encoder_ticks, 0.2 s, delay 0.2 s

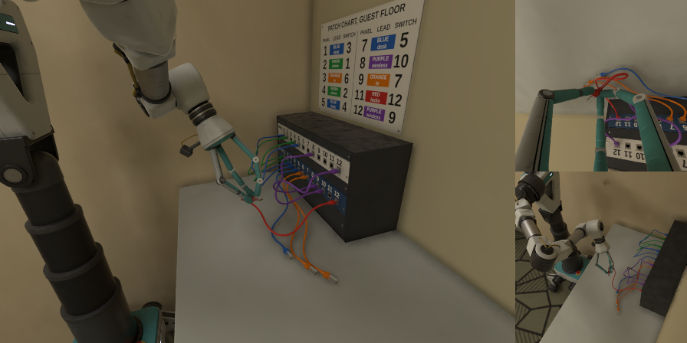R joints 94 39 -126 132 47 -86 58, 508 -182 980, 40 -30 -87, 70 71 7, 7, tips 0 -21 198, 4 1 199, -4 1 200. Torso joints 487. Base. Camera 395 -685 1262, 22 89 -40, 96 -27 -6
3120,2491,614,3547,2587,1072,2710,7,0,-21,198,4,1,199,-4,1,200,487,0,0,2048

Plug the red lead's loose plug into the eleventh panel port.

3110,2549,612,3577,2444,1123,2503,12,0,-13,196,-10,-6,193,10,-5,194,489,0,0,2048
